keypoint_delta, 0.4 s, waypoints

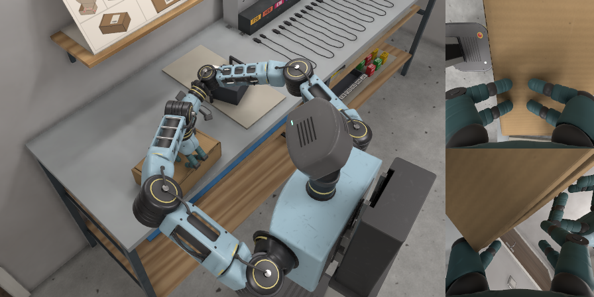R -203 1025 906, -57 34 -75, 45 -63 -63, 65, tips 18 -41 131, 19 41 131, -19 41 131, -19 -40 131. L -147 1046 791, 0 100 0, -80 0 60, 19, tips 19 18 109, 19 -17 109, -19 -17 109, -19 18 109. Base. Camera 1122, -3 78 63, 100 3 0

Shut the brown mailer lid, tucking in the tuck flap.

R500497506498504502501498496t500500500i500500500m500500500r500500500 L501504499495500504503500499t500500500i500498501m500499501r500500500 B500500500
